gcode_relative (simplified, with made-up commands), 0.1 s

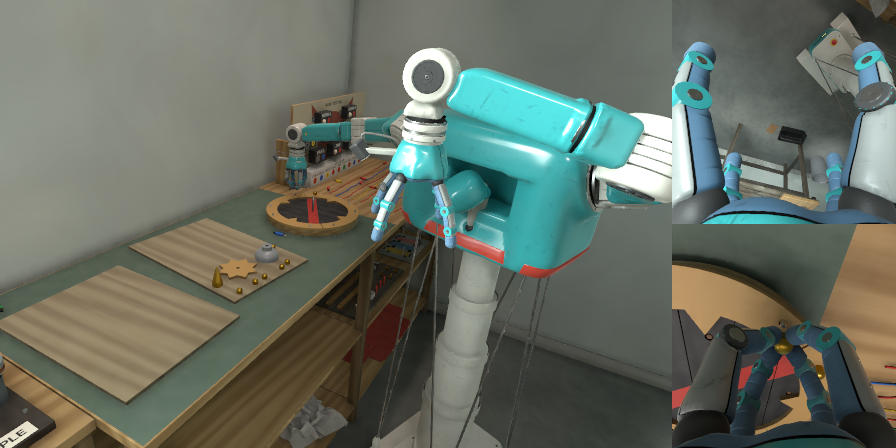R -14 -841 921, -1 -1 -100, -97 24 0, 9, tips 0 -11 122, 11 0 122, 0 11 122, -11 0 122. L 484 124 1242, 0 0 -100, 0 -100 0, 126, tips 0 73 123, 73 0 123, 0 -73 123, -73 0 123. Base. Camera 987 507 1504, -62 -68 -40, -76 65 7

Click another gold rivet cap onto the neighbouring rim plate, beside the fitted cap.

T1 G91 G1 X0.1 Y-0.1 Z-6.0 A0.0 B0.0 C0.0 S0.0
